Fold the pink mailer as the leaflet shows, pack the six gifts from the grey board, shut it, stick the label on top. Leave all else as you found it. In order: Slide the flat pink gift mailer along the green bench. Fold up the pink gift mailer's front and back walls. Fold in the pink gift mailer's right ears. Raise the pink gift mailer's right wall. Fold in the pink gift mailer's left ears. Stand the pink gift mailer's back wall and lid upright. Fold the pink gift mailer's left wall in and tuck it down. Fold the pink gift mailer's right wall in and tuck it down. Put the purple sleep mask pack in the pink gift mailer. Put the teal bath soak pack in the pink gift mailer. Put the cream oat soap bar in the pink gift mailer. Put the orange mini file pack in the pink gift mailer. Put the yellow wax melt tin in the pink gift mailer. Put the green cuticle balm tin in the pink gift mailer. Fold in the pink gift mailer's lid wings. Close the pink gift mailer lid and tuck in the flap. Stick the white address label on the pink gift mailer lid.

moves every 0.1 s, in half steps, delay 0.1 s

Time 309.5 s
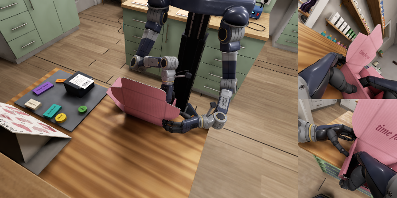C547 R538681404528596504459515410056t516511624i518581625m505583625r488583621l473586609e493667480 L533671381416513552554514583084t514503624i521404626m504403625r487403621l473406607e627675444

Rm499500500
Rt500501501i507506501r499501501
Ri507507501 Lt500497501
Ri508507501r498502501
Ri508508501m499501501
R510516501t500503500i508508500 L490502508501504497500
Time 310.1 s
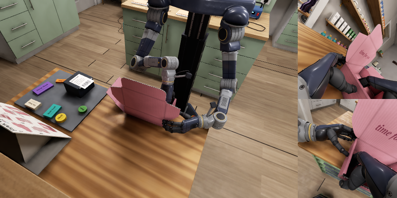C547 R538681404527596503459515410058t516509624i519581626m504583625r489583621l473586609e493667480 L533671381416513552554514583084t514503624i521403625m504403625r487403621l473406607e627675444

R506516503i509508500r497502500 L492498502506516494500e511480457
R503516505t499503500i509509500 L495490498515522485500e517466440
R499516507i509509500 L500478496524516473500i500503500
R499516507 L500472500526500465500t502500500
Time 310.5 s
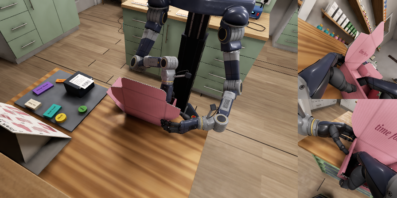C547 R537681405527596504460515410056t516511624i522582626m504583625r488583621l473586609e492667481 L533670381425516564565502576083t514501625i521403625m504403625r487403621l473406607e629670436

R499516507m499502501r498502501 L498474508519480464500t501502500
L495482512506470474500
Rr498503502 L495492512491472489500
Rt499500500m499503501 L496502509484480500500i500502501m500502500
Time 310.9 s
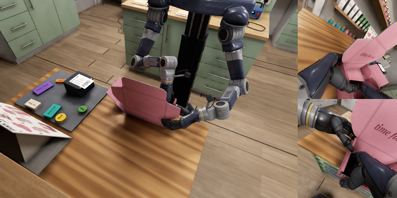C547 R537681405527596504461515409056t515512624i525583626m504582625r488584621l473586609e492668482 L532666382421527555551481584084t515502625i521404625m504402625r487402621l473406607e635667434

Ri504507499r497503502 L498508505482490508500e497520536
Ri502507499m499503501 L499510503481498511500m500502500
R504516503t499499500i501506499 L501510502484500509500i500503501
Ri502506499 L501510502485500506500
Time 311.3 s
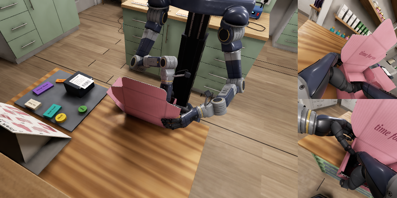C547 R537681405527596504461514409057t515512624i524585625m504583625r487584621l473586609e492668482 L531667383416529545546495589084t516503625i521403626m504404625r487403621l473406607e635671441

Ri501505500 L500512500485500506500
Ri501504500 L500512500490500506500t494500499i500502500
Rt500499500i500503500m500504501 L498512501493500504500m500499500
Rt501499500i499501500r498503501 L498510501494500501500t490500499
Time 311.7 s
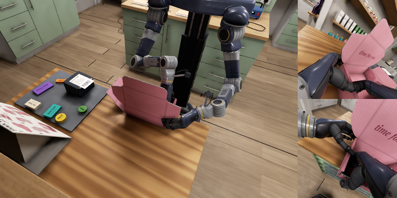C547 R537681405527596504461514409059t514511624i524587625m503583625r487584622l473586609e492668482 L532668383414529543546504589083t523503624i521405626m504404625r487403621l473406607e633673445

Ri499500500 Lt488500500i500501500
Rt501500500i499499500m501504501 Lt487500500
Ri499498500r499504501 Lt486500500
Lt484500499
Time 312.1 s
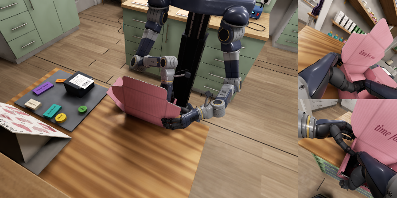C547 R537681405527596504461514409060t515510624i522587625m504583625r487583622l473586609e492668482 L531669383414529543546505589084t524503624i521405626m504403625r487403621l473405607e633674445

Ri499498501 Lt483500499i499500500
Ri499498501 Lt481500499
Ri499498500r499504501 Lt480499498
Rt500501500r500504501 Lt479499498i501500500
